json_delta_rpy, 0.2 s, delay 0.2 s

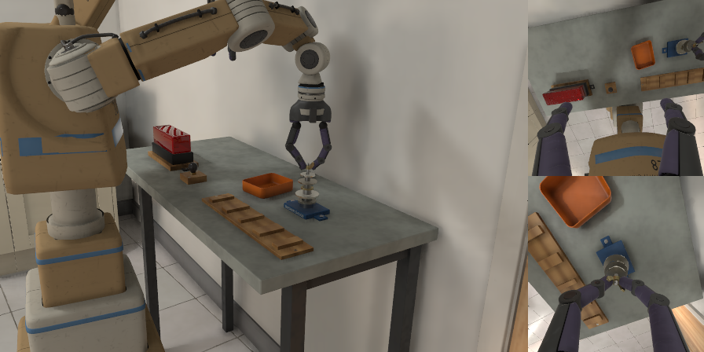R 503 -208 117, 0 0 -100, 94 -35 0, 8, tips 0 -13 146, 0 12 146. L 401 81 345, 0 0 -100, 0 -100 0, 126, tips 0 75 146, 0 -74 147. Base. Camera -38 -1162 437, 39 87 -31, 91 -41 1

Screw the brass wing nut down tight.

{"right": {"grip": 0.14, "thumb": {"thumb_x": 0.0, "thumb_y": -5.0, "thumb_z": 0.3}, "index": {"index_x": 0.0, "index_y": 5.0, "index_z": 0.6}}}
